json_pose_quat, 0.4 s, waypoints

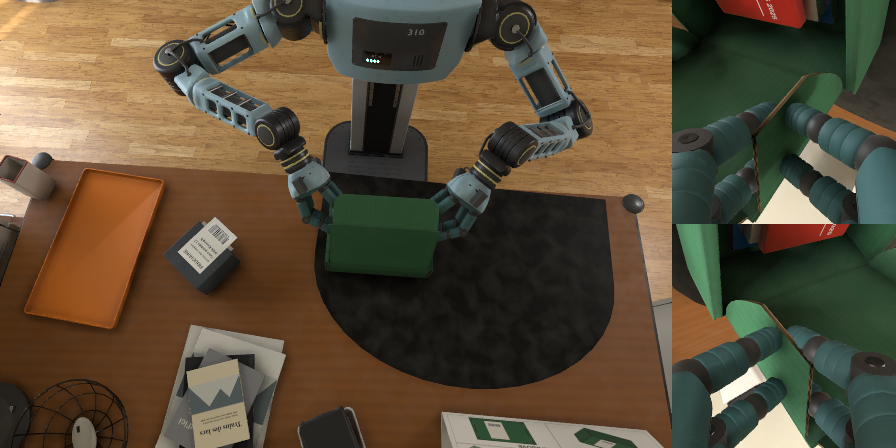R 517 -110 155, 64 53 -55, -27 83 49, 0, tips 19 -8 130, 19 8 132, -19 11 132, -19 -6 130. L 518 104 156, 63 -54 -56, 28 83 -49, 1, tips 19 8 130, 19 -9 131, -19 -12 132, -19 5 129. Base. Camera 817 -61 980, -34 -5 -94, -9 100 -2
{"right": {"position": [0.517, -0.110, 0.155], "rotation": [0.373, -0.028, 0.881, 0.289], "gripper": 0.000, "thumb": [0.019, -0.008, 0.130], "index": [0.019, 0.008, 0.132], "middle": [-0.019, 0.011, 0.132], "ring": [-0.019, -0.006, 0.130]}, "left": {"position": [0.518, 0.104, 0.156], "rotation": [0.368, 0.037, 0.882, -0.291], "gripper": 0.001, "thumb": [0.019, 0.008, 0.130], "index": [0.019, -0.009, 0.131], "middle": [-0.019, -0.012, 0.132], "ring": [-0.019, 0.005, 0.129]}, "base": [0.000, 0.000, 0.000]}

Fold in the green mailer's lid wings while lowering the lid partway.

{"right": {"position": [0.490, -0.110, 0.125], "rotation": [0.518, -0.125, 0.805, 0.262], "gripper": 0.001, "thumb": [0.019, 0.001, 0.127], "index": [0.019, -0.010, 0.123], "middle": [-0.019, -0.009, 0.123], "ring": [-0.019, 0.006, 0.125]}, "left": {"position": [0.492, 0.106, 0.126], "rotation": [0.516, 0.134, 0.804, -0.264], "gripper": 0.000, "thumb": [0.019, -0.002, 0.127], "index": [0.019, 0.008, 0.123], "middle": [-0.019, 0.009, 0.122], "ring": [-0.019, -0.006, 0.124]}}
